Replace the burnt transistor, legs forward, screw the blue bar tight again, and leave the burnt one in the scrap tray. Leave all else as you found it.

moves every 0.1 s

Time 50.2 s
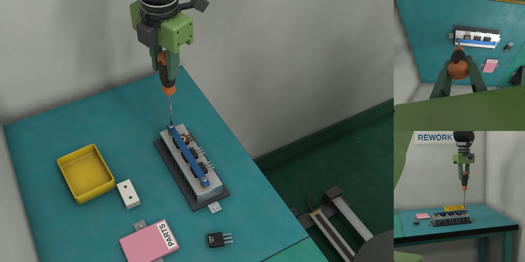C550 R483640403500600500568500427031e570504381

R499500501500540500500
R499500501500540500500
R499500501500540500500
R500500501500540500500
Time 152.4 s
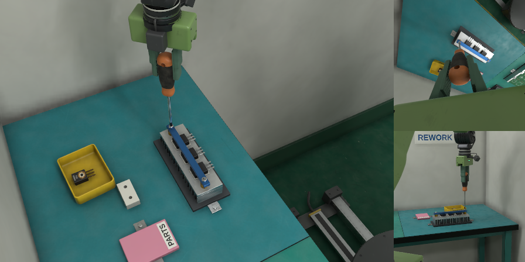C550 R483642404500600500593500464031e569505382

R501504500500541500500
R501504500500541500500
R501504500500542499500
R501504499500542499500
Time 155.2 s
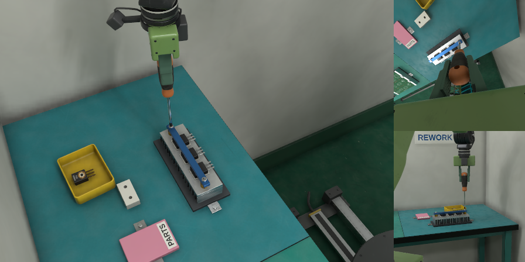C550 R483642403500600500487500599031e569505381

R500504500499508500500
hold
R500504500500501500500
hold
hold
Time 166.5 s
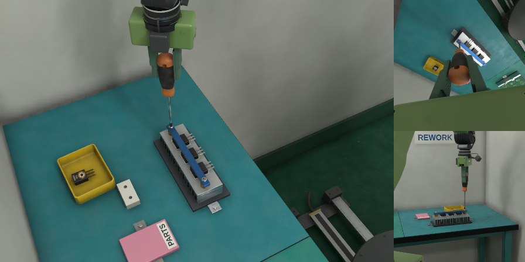C550 R483643404500600500598500480031e569505382

R501503500500542500500
R501503500500542500500
R501503500500541500500
R501503500500541500500
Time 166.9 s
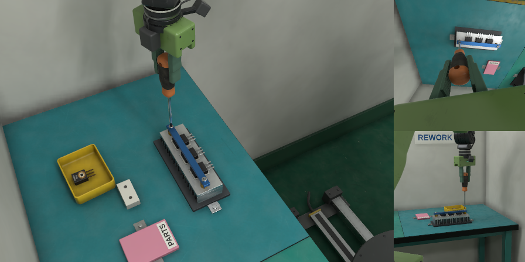C550 R484643404499600500568501427031e569505382

R501503499500541500500
R500503499500542499500
R501503499500542499500
R501503499500541500500
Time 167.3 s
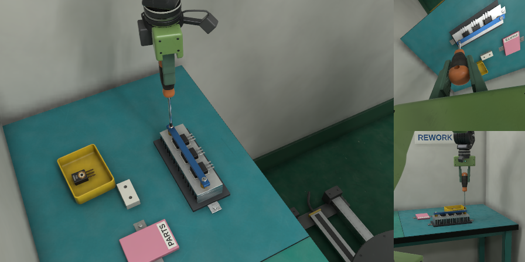C550 R484643403499600500513500401031e569505382

R501503499500541500500
R500503499499541499500
R500503499499542499500
R500503499500542500500
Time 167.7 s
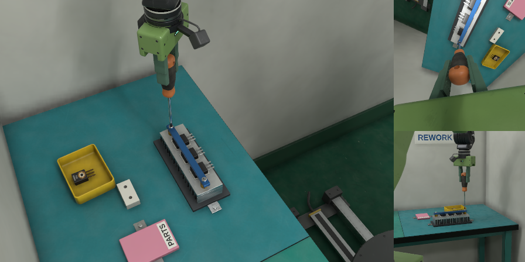C550 R484643403500600500454500411031e569505382

R500503499500541500500
R500503499499541500500
R500503499499541500500
R499503499500542499500
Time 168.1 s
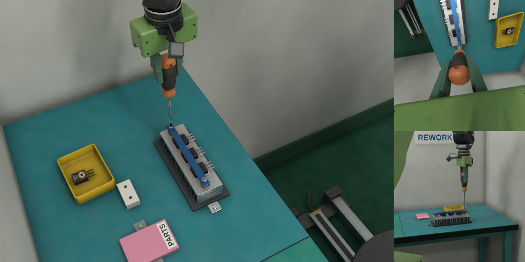C550 R484643403499600501411500454031e569505381

R499503499500542499500
R499504499499541500500
R500504500499541500500
R499504500500541500500
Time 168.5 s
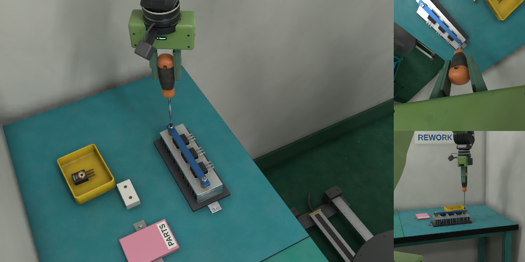C550 R483643403500600500401500513031e569505382

R499504499500542500500
R499504499500542500500
R499504500499541500500
R499504500499541500500
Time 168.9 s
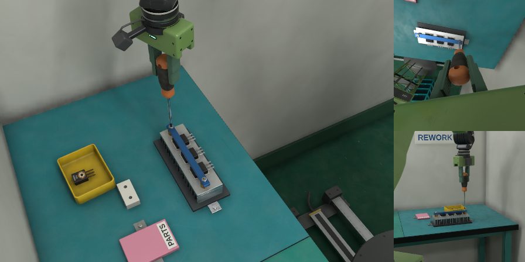C550 R483643403500600500426500568031e569505381

R499504500500541500500
R499504500500541500500
R500504501500542500500
R500504501499537500500
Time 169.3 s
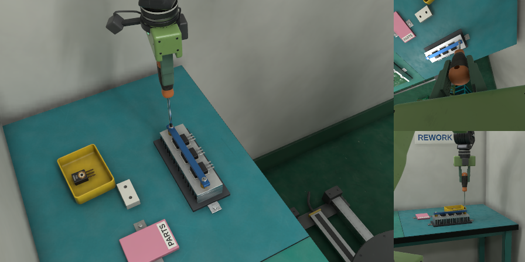C550 R483643403500600500478500598031e568505382

R500504500500521500500
hold
hold
hold
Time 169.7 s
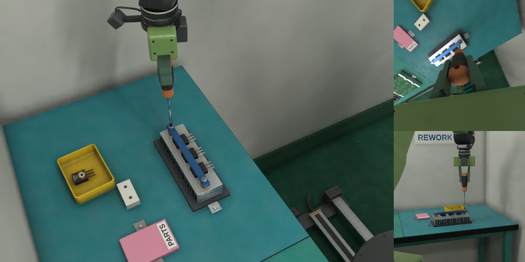C550 R483643403500600500489500599031e568505382

R500499500500495500500
R500495499500488500500
R500495499500477500500
R500497499500466500500
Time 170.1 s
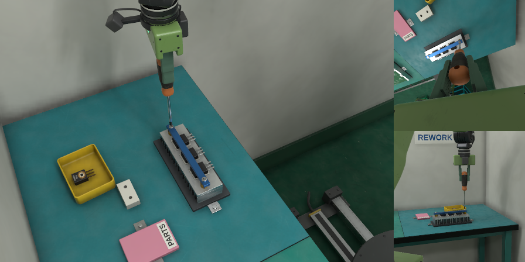C550 R483642403500600500463500593031e569505381

R500500499500461500500
R501500499500460500500
R501500500500460500500
R501500500500460500500
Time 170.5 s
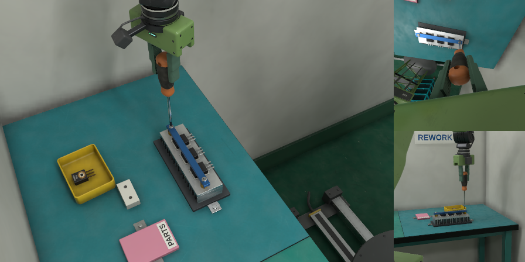C550 R483642403500600500417500555031e569505381

R501499500500460500500
R501499499500460500500
R501500500500460500500
R501500500500460500500
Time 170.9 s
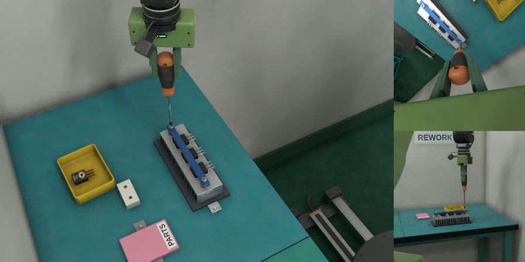C550 R483641403500600500400500498031e570504381

R501500500500460500500
R501500500500460500500
R501500501500460499500
R501500501500459499500
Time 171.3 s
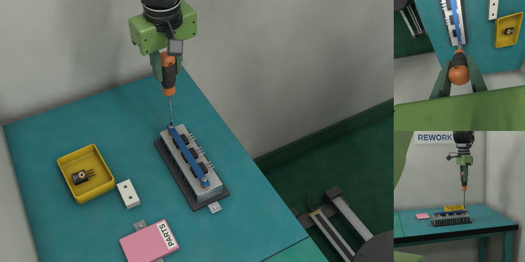C550 R484641403500600500419500441031e570504381

R500500501500459500500
R500500501500460500500
R500500501500460500500
R501500501500460500500
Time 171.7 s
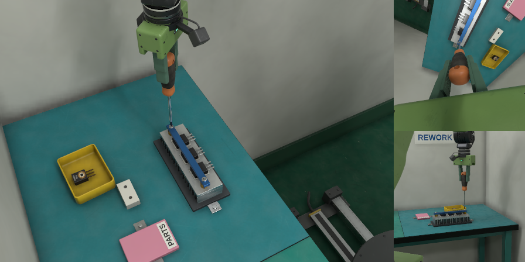C550 R484642403500600500468500405031e570504381

R501499501500460500500
R500499501500460500500
R499500501500460500500
R500500501500460500500
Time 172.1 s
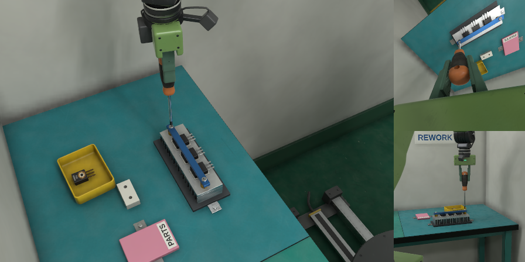C550 R484641404500600500528500404031e570504382

R500500500500460500500
R499500500500459500500
R499500501500459500500
R499500501500460500500
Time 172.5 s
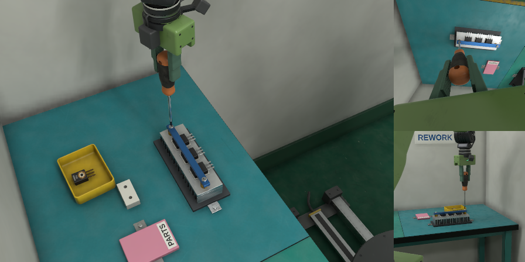C550 R484642404500600500579500438031e570505382

R499499500500460500500
R499500500500460500500
R499500500500460500500
R499500500500460500500
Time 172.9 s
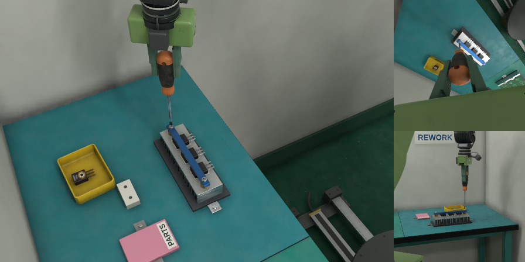C550 R483642404500600500600500494031e570505382

R499502500500467500500
R500506500500483500500
R500507500500503500500
R501504500500524500500
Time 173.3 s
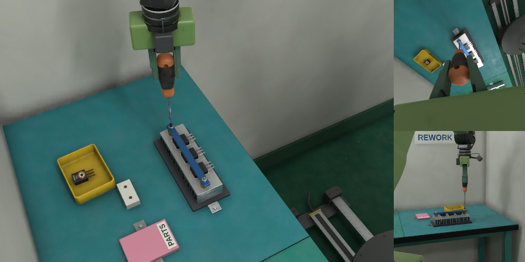C550 R483643404500600500600500508031e569505382

R501503500500537500500
R501503500500541500500
R501503500500541500500
R501503500500541500500
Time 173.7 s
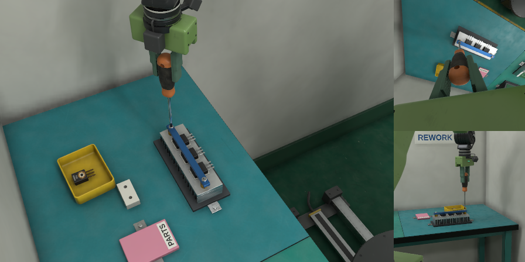C550 R483643404499600500587500451031e569505382

R501503500500541500500
R501503500500541500500
R501503499500542500500
R500503499500542499500
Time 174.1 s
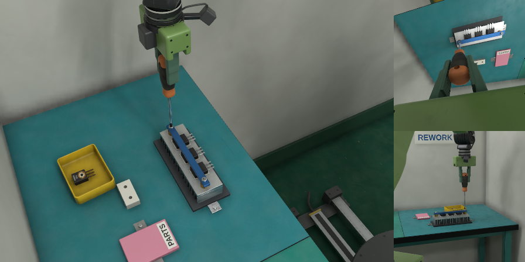C550 R484643404499600500542501409031e569505382

R500503499500541499500
R501503499499541500500
R501503499500541500500
R500503499500542499500
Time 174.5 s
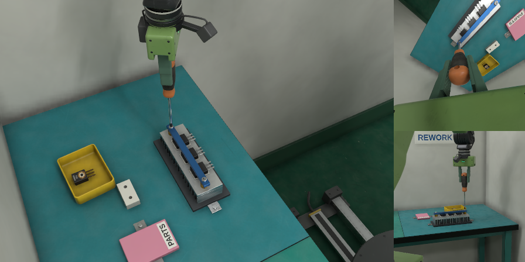C550 R484643403500600501483501401031e569505382

R500503499500542499500
R501503499499541500500
R500503499499541500500
R500503499500541499500
